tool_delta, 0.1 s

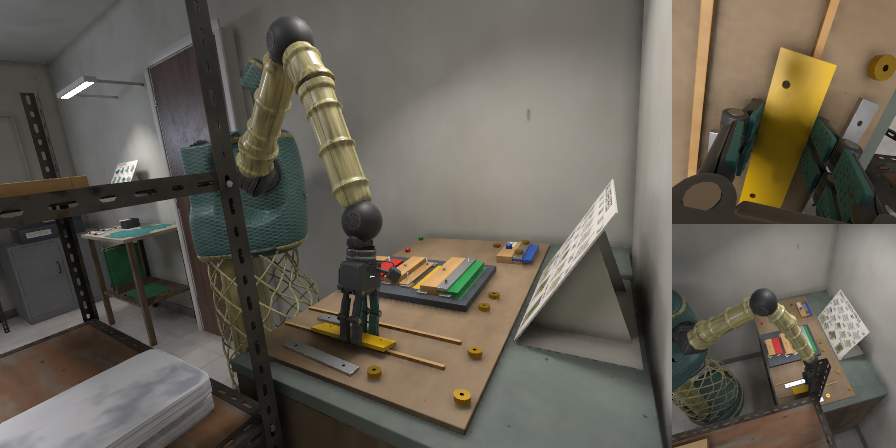R 7 366 675, -14 97 -18, -61 -23 -76, 50. Camera 404, -2 19 98, 99 12 0

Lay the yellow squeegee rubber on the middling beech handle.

R500501492500500500490
